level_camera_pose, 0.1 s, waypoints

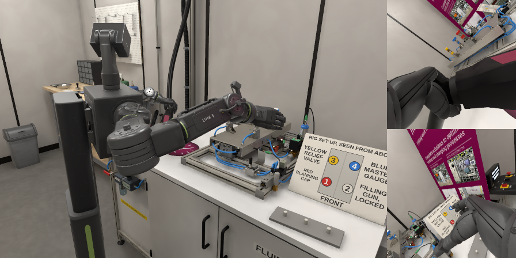R 240 246 830, 30 43 85, 95 0 -33, 81, tips 13 -10 103, 18 89 104, 3 90 105, -11 90 102, -24 88 86. L -126 458 1642, 38 91 16, -93 38 3, 13, tips 10 -13 102, 18 -39 104, 3 -39 105, -10 -50 102, -23 -54 92. Base. Camera 650, 0 33 94, 100 0 0
R560562457530543585595500467081t500500500i500500500m500500500r500500500l500500500 L468614660538591516407538503013t500500500i500500500m500500500r500500500l500500500 B500500500

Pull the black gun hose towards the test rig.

R559561457529543586595499468081 L479613657538591515407537508001t508453479i497525485m502513491r500507498l500503500 B509487541
